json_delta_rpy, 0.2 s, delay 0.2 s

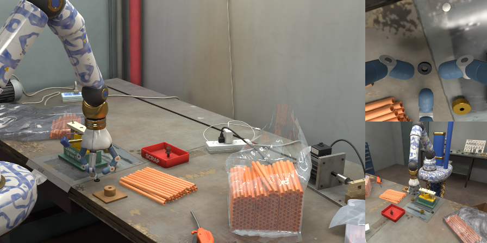R 443 54 17, 0 0 -100, 70 71 0, 31, tips 0 -23 133, 21 12 133, -21 12 133. Base. Camera -387 -1312 718, 61 72 -32, 77 -64 2

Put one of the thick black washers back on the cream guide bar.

{"arm": {"position": {"x": 0.0, "y": 0.3, "z": -4.4}, "grip": 0.20, "thumb": {"thumb_x": 0.0, "thumb_y": 2.6, "thumb_z": 0.0}, "index": {"index_x": 0.9, "index_y": 0.3, "index_z": 0.7}, "middle": {"middle_x": -0.9, "middle_y": -0.2, "middle_z": 0.7}}}
